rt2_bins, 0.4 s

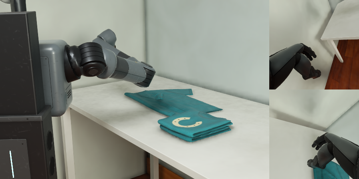R 679 -226 131, 1 -1 -100, 100 -7 1, 47, tips 16 15 124, 26 78 124, 6 79 124, -15 79 121. L 512 219 134, 2 1 -100, -100 6 -2, 47, tips 17 -15 124, 26 -79 125, 6 -79 125, -15 -79 121. Base. Camera -1148 -404 507, 97 3 -25, 2 -100 -3

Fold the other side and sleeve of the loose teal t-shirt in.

0 127 128 128 128 128 128 129 128 128 128 128 128 128 128 128 128 128 128 128 128 128 128 128 128 128 128 128 128 128 128 128 128 128 128 128 128 128 128 203 124 108
